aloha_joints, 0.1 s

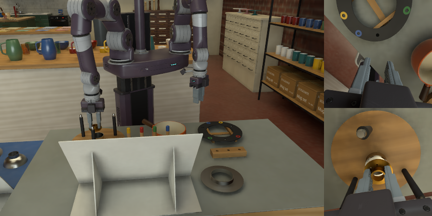R joints 61 30 44 113 3 -8 -32, 176 -400 108, -1 -1 -100, -53 -85 1, 27. L joints -21 19 43 107 -1 11 34, 335 84 170, -1 0 -100, 22 -97 -1, 31. Torso joints 815. Base. Camera 1247 -795 645, -75 54 -38, 59 81 -1
[-0.364, 0.333, 0.750, 1.864, -0.010, 0.201, 0.600, 0.33, 1.062, 0.530, 0.769, 1.981, 0.060, -0.144, -0.561, 0.28, 0.815, 0.000, 0.000, 0.000]

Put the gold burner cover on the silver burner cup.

[-0.365, 0.332, 0.750, 1.864, -0.008, 0.199, 0.597, 0.33, 1.055, 0.561, 0.796, 1.961, 0.026, -0.178, -0.521, 0.00, 0.815, 0.000, 0.000, 0.000]
